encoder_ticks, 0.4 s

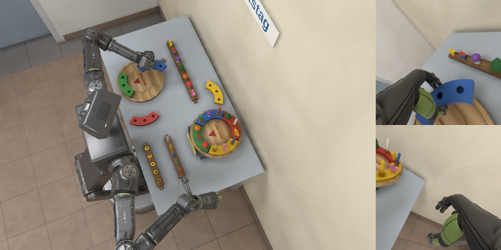R joints 59 111 -64 132 69 -49 44, 351 -430 235, 5 -1 -100, 99 -15 5, 60, tips 15 9 125, 24 84 126, 6 84 125, -10 40 66, -21 39 60. L joints 81 83 -102 124 42 -89 118, 366 451 116, 1 2 -100, -35 -93 -2, 43, tips 15 -17 124, 24 -75 125, 6 -76 125, -10 -43 55, -22 -42 51. Torso joints 454. Base. Camera 182 -558 1712, 14 33 -93, 93 -38 1
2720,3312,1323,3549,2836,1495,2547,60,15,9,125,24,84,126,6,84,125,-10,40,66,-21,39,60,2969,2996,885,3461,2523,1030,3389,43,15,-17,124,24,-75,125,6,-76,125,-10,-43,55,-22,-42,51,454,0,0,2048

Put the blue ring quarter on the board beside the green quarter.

2720,3311,1323,3549,2835,1495,2547,60,15,9,125,24,85,126,6,85,125,-10,40,65,-21,39,60,2915,3131,869,3455,2530,1046,3489,29,15,-34,121,23,-67,124,7,-66,123,-10,-43,55,-21,-42,51,454,0,0,2048
